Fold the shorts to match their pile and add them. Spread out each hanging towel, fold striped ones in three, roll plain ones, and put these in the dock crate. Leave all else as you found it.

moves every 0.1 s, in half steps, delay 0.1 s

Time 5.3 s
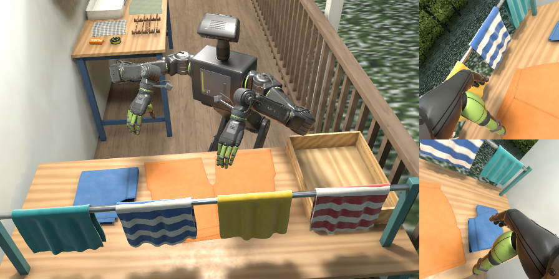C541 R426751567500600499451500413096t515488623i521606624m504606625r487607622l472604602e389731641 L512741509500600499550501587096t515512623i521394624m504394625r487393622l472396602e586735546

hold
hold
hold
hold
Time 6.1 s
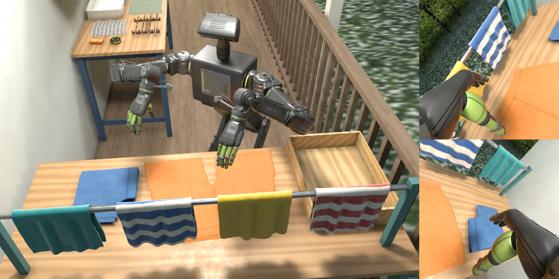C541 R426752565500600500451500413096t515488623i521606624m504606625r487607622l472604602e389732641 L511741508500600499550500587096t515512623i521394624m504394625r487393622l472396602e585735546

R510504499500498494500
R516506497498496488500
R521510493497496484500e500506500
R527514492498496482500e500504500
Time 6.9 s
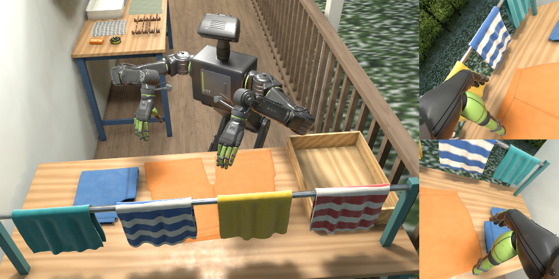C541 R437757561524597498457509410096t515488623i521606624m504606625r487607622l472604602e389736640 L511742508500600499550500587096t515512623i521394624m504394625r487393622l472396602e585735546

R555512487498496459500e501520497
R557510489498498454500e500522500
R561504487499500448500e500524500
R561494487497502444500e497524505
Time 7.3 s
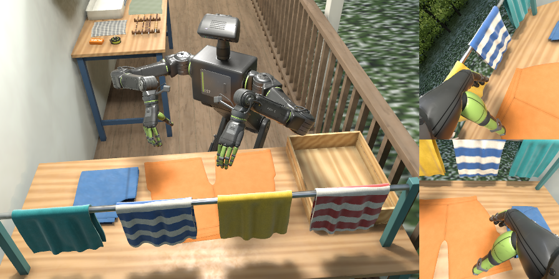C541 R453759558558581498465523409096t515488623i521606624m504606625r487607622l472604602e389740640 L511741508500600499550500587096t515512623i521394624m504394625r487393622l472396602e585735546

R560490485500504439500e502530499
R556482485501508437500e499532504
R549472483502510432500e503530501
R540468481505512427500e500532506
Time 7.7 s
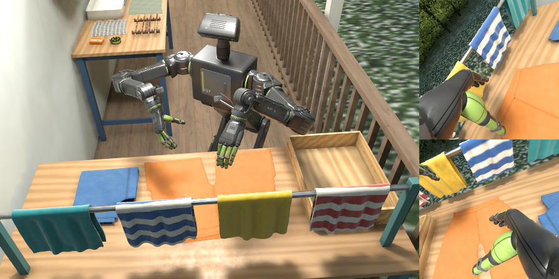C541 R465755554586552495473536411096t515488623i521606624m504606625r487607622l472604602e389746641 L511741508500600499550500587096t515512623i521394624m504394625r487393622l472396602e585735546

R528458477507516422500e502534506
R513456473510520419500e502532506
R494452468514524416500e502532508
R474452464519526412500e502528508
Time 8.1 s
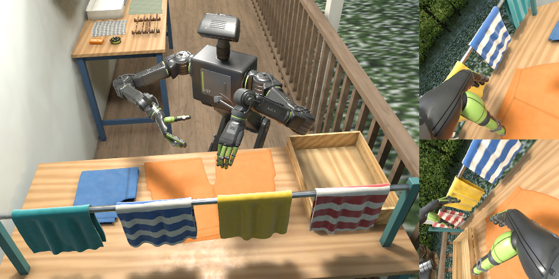C541 R470744548599496485489553416096t515488623i521606624m504606625r487607622l472604602e389753642 L511742508500600499550500587096t515512623i521394624m504394625r487393622l472396602e585735546

R458454461525528411500e502520506
R448468462527526418500e500514506
R443478465527524427500e499506504
R442486468530522434500e497498505
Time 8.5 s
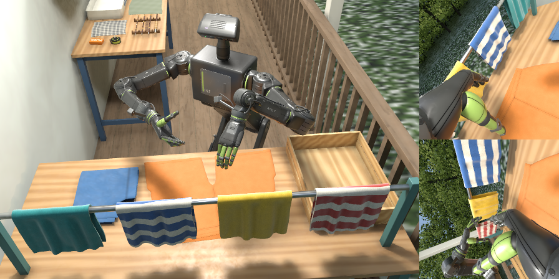C541 R460734538573444461513568428096t515488623i521606624m504606625r487607622l472604602e389756643 L511741508500600499550500587096t515512623i521394624m504394625r487393622l472396602e585735546

R445494471532520442500
R446502475533518446500
R447508477532518448500
R447518479535518449500e496484501
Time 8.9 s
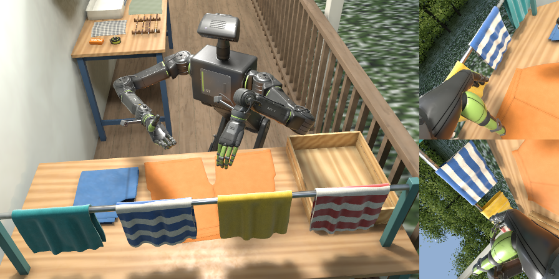C541 R446733530538432437535573442096t515488623i521606624m504606625r487607622l472604602e388753644 L511741508500600499550500587096t515512623i521394624m504394625r487393622l472396602e585735546

R450526480537518451500e496482501
R451536484538518455500e497486503
R452542488540518454500e497484503
R454552493541520456500e496478501
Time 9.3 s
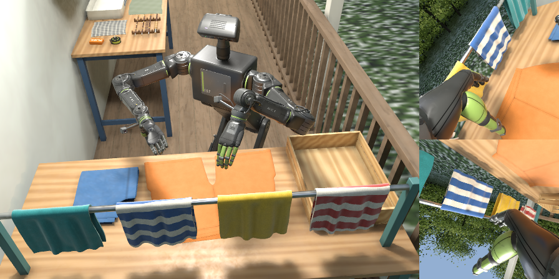C541 R434741525505445417554572456096t515488623i521606624m504606625r487607622l472604602e388750645 L511741508500600499550500587096t515512623i521394624m504394625r487393622l472396602e585734546

R458558499543520457500e496478501
R464560505544520459500e497482503
R471564513544520461500e497480503
R477568520544518461500e497484505
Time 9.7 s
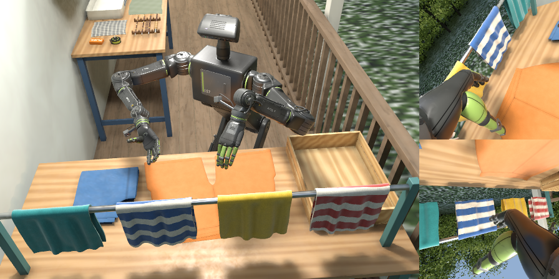C541 R423758524476482405572563470096t515488623i521606624m504606625r487607622l472604602e387746646 L511741508500600499550500587096t515512623i521394624m504394625r487393622l472396602e585735546

R481568527547516462500e497486505
R487564531545516463500e498478501
R493566538546516465500e499482498
R497556543546516467500
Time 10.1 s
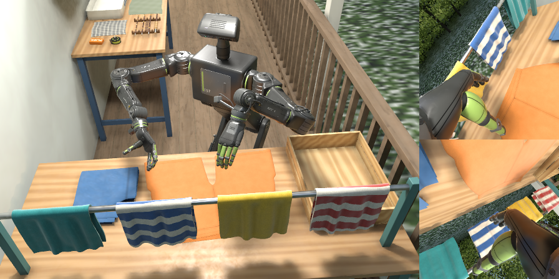C541 R420773530466517408583552479096t515488623i521606624m504606625r487607622l472604602e386742647 L511742508500600500550500587096t515512623i521394624m504394625r487393622l472396602e585735546

R498554547547514469500
R498556549547514471500
R499548551546514473500e499488498
R502542554547512475500e499486496
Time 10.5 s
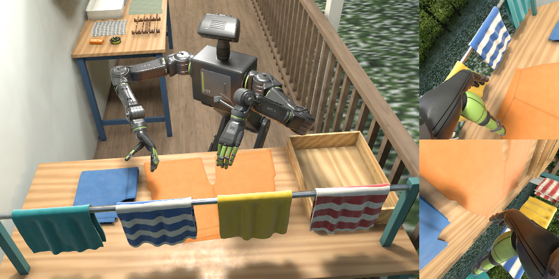C541 R419786540465555424591538485096t515488623i521606624m504606625r487607622l472604602e386740648 L511741508500600499550500587096t515512623i521394624m504394625r487393622l472396602e585735546

R503536556547510477500e501488496 Le500500500
R503530558546508479500e503494495 Le497504499
R505520557544506480500e504496492
R506512555542504481500e504496492 Le497500499
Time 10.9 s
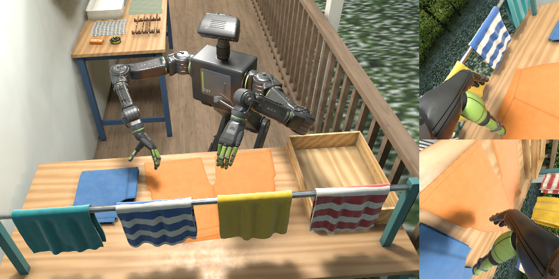C541 R420795554472582451596527490096t515488623i521606624m504606625r487607622l472604602e386738647 L511741508500600499550500587096t515512623i521394624m504394625r487393622l472396602e585735546

R506508553540500481500e504496492
R507500548536498480500e503500491
R507496544532498482500e505500488
R506490538529498485500
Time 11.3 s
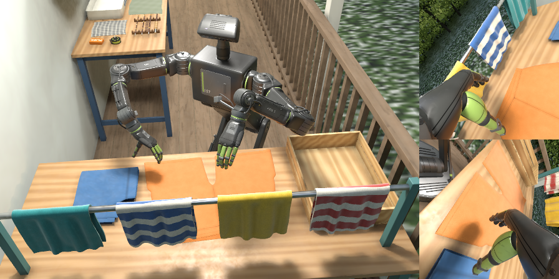C541 R422797565485596477599514496096t515488623i521606624m504606625r487607622l472604602e387737646 L511741508500600499550500587096t515512623i521394624m504394625r487393622l472396602e585735546

R506492534523496487500
R506486527519496488500
R503488524516496491500
R502490520514496491500
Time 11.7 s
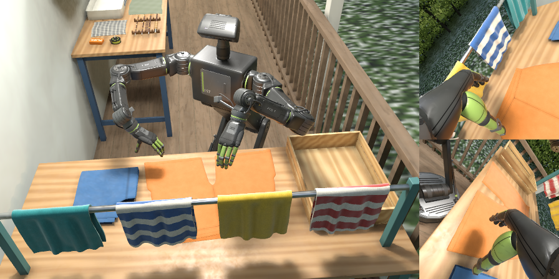C541 R424795572495600493600505500096t515488623i521606624m504606625r487607622l472604602e387738645 L511741508500600499550500587096t515512623i521394624m504394625r487393622l472396602e585735546

R503492516510498493500
R504492511507498496500
R502494508
hold
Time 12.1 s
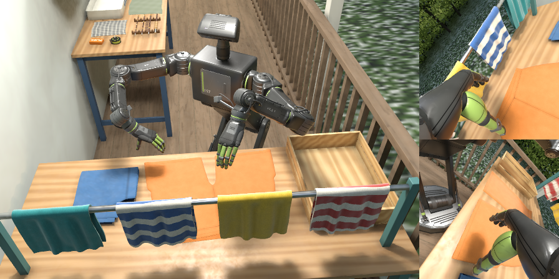C541 R424793575500600500600500503096t515488623i521606624m504606625r487607622l472604602e387738644 L511741508500600499550500587096t515512623i521394624m504394625r487393622l472396602e585735546

hold
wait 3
R499498504
R499496504
hold
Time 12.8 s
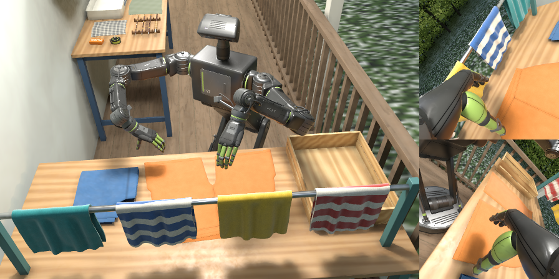C541 R424793576500600500600500503096t515488623i521606624m504606625r487607622l472604602e387738645 L511741508500600499550500587096t515512623i521394624m504394625r487393622l472396602e585735546

R501498502
hold
Rt500505501i500495501m500494500r500494500l500496502 L499500503t500495501i500505501m500506500r500506500l500504502
R501500502t500512501i500488501m500488500r500488500l500491505 L491508499499504498500t500489501i500512501m500512500r500512500l500509505
R501504502i500486501m500488500r500488500 L482518495497508499500t500488501i500514501m500512500r500512500l500508504
R499508503t500513500i500488500m500488500r500488500l500494503 L469532489497512499500t500487500i500512500m500512500r500512500l500506503
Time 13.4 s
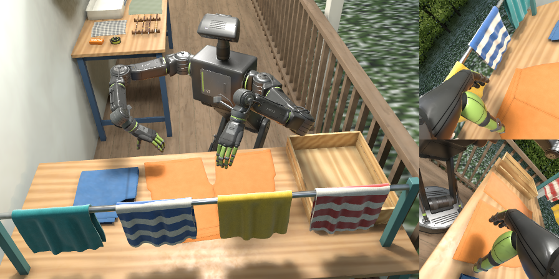C541 R424793576500600500600500503086t515496624i521596626m504598625r488598622l472599605e387738645 L510743507501600499551500586086t515504624i521404626m504402625r488402622l472402605e584736545

R499510503t500512500i500489500m500488500r500488500l501492503e501498497 L460540485497514497500t500488500i500511500m500512500r500512500l501508503
R498512501t500513500i500489500m500488500r500488500l501490502 L458546486494516495500t500488500i500511500m500512500r500512500l501508502
R498512501t500513500i500489500m500488500r500488500l501489502 L458546486494516495500t500487500i500511500m500512500r500512500l500510502
R499512503t500501500i500500499m500499500r500494500l500492500 L457546484495516497500t500499500i500500499m500501500r500506500l500509500
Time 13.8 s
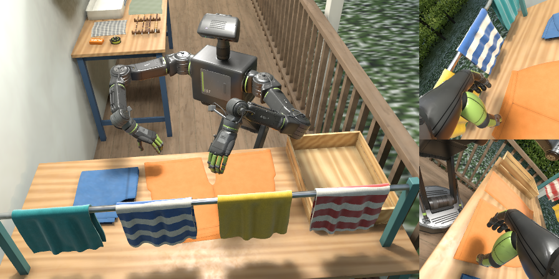C541 R424796576500600500600500503057t515511624i521582626m504583625r488583622l473587609e387739644 L501752504503600496561501580057t515490624i521418626m504417625r488417622l473412609e579740543

R499510503499500498500t500510499i500495499m500498499r500495500l500493500 L457544484495516497500t500490499i500504499m500502499r500505500l500509500
R499510503t500502500i500495500m500495500r500496500l500497500 L459546483495518497500t500498500i500505500m500505500r500504500l500503500
R499512503t500503500i500495500m500495500l500496500 L459546483494518495500t500497500i500505500m500505500l500504500
R501512502t500501500i500497500m500496500 L459546483494518495500t500499500i500503500m500504500e471512494
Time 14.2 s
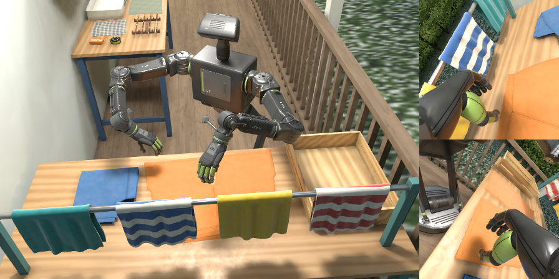C541 R424799576501600500600499503044t515518624i521576625m504578625r488576622l473580609e387740644 L492763499505600492570502571044t515482624i521424625m504422625r488424622l473420609e573744542

R501512502t500510499i500496500 L461548483494520495500t500490499i500504500
R498512501t502523495i500489498m500495499 L463546482495520497500t502476495i500511498m500505499
R498512501t500504500i500498500m500498500 L463548482495520497500t500495500i500502500m500502500
R501512502t500492501i500504500 L465548482492522496500t499508501i500497500
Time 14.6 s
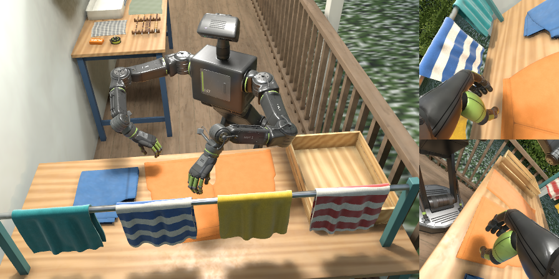C541 R423802576500600500600500503024t516532622i521568624m504574625r488575622l473577609e387742644 L483773495507599488580501560024t516468622i521432624m504427625r488425622l473423609e566748541

R501512502m500501501 L465550482492522496500m500499501
R501512502i500504501 L469550482494522495500i500497501
R498514501500502500500 L473550479494520495500m500499500
R498514501 L474552479495516497500
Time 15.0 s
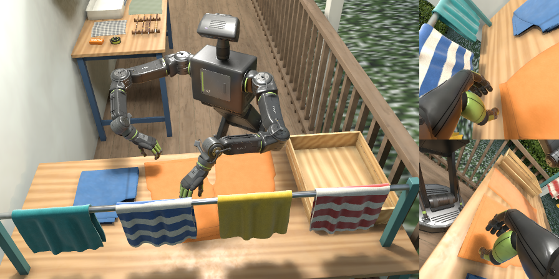C541 R423805576501600500600499503039t515520624i521575625m504574625r488575622l473577609e387743644 L476785490509598483589500545039t514480624i521426625m504426625r488425622l473423609e559752541

R499514503 L474554477496512499500
R501514502 L474554477496510501500
R501514502 L476554476496510499500
R499514503 L478552476496512499500
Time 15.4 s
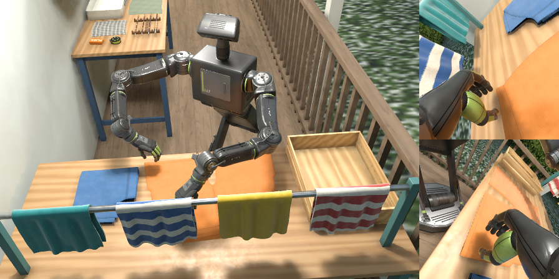C541 R422809575501600500600499502040t515519624i521575626m504574626r488575622l473577609e388745644 L470797484508598479593500537040t514481624i521426626m504425625r488425622l473423609e551757542

R499514503 L480552475496512499500
R501516502 L482552474496512501500
R500514500 L485550473496512501500
R498512501 L493544479497510499500
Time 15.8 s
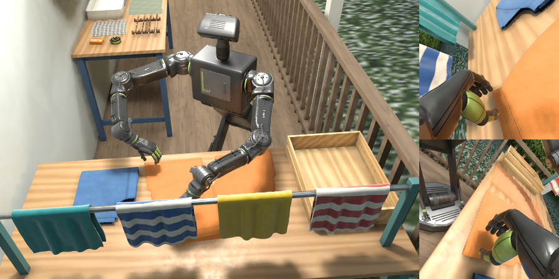C541 R422813575501600500600499502040t515519624i521575626m504574626r488575622l473577609e388747643 L464810477506597476596500527040t514481624i521426626m504425625r488425622l473423609e540761545

R501508502 L498530486497508499500
Re502496493 L500512494
hold
R501496502
